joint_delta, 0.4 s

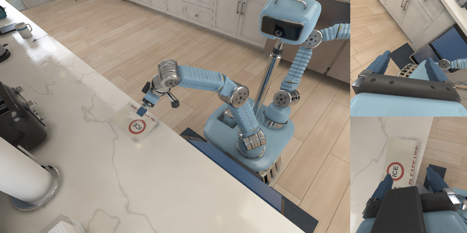R joints 30 -21 -73 48 -39 91 34, -293 -556 1008, -52 -23 -83, -41 91 1, 94. L joints -14 -14 -23 86 26 89 127, 381 294 963, 35 -73 -59, -74 -60 30, 94. Torso joints 252. Camera 224 -837 1591, -49 41 -76, 71 70 -8

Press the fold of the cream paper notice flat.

R695433761620537478400500 L500500500500500501500500
